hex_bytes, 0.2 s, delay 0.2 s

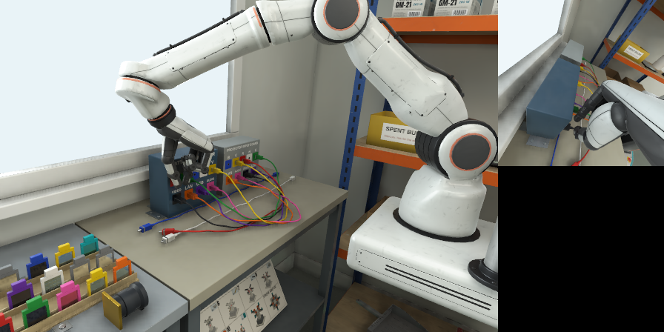R -158 307 826, -10 99 10, 78 1 63, 0, tips 17 49 175, 27 79 180, 9 62 102, -14 59 89, -30 55 81. Base. Camera 427, 2 30 95, 100 -6 0

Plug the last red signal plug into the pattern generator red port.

7327BA80782F816699F0E8008008007FC7EC7F48008008007FE7F08017FA811816800800800
